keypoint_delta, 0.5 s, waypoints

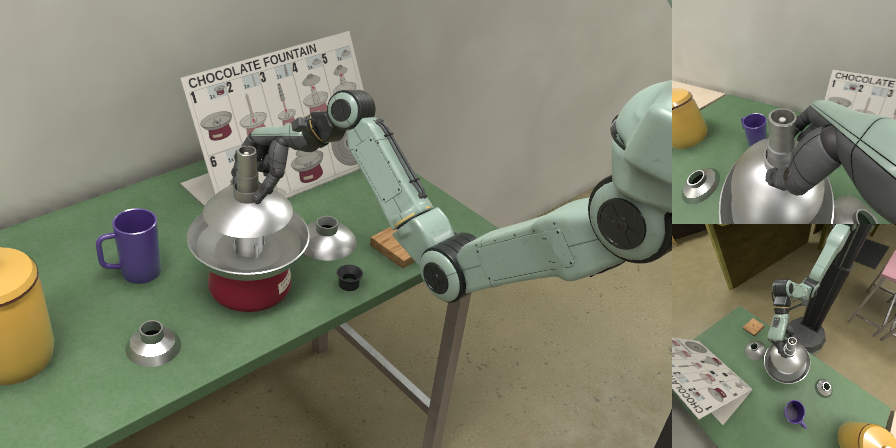R -127 874 1274, -41 85 -32, -66 -3 75, 30, tips 23 23 149, 23 89 150, 8 54 76, -14 52 67. Camera 1128, 3 60 80, 100 -5 0

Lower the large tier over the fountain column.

R500516500490500512510501489t503542487i504459486m500500500r500500500
